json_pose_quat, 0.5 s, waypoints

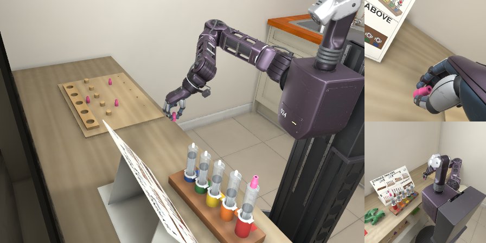R 455 -197 163, 1 -1 -100, 99 -13 1, 9, tips 13 29 104, 20 49 105, 5 50 105, -8 35 47, -18 35 43. Base. Camera 730 676 765, -27 -78 -56, -95 29 6
{"arm": {"position": [0.455, -0.197, 0.163], "rotation": [0.005, 0.753, 0.658, 0.000], "gripper": 0.009, "thumb": [0.013, 0.029, 0.104], "index": [0.020, 0.049, 0.105], "middle": [0.005, 0.050, 0.105], "ring": [-0.008, 0.035, 0.047], "little": [-0.018, 0.035, 0.043]}, "base": [0.000, 0.000, 0.000]}

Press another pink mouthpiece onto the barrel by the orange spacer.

{"arm": {"position": [0.423, -0.013, 0.222], "rotation": [-0.001, 0.549, 0.836, 0.000], "gripper": 0.000, "thumb": [0.014, 0.042, 0.100], "index": [0.019, 0.043, 0.103], "middle": [0.005, 0.045, 0.102], "little": [-0.018, 0.034, 0.043]}}
